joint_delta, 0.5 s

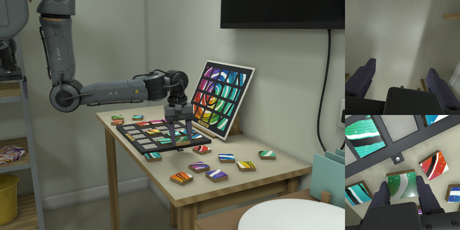R joints 4 -4 111 105 -23 -95 -74, -48 -615 861, -2 -9 -100, -24 -97 10, 49. L joints 27 -12 -48 81 35 -111 14, 456 -78 967, 0 0 -100, 0 -100 0, 94. Torso joints 611. Base. Camera -1032 -129 1246, 88 -40 -26, -42 -91 -1

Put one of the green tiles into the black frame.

R453493284507731535920494 L500500500501500500500500 B500500500
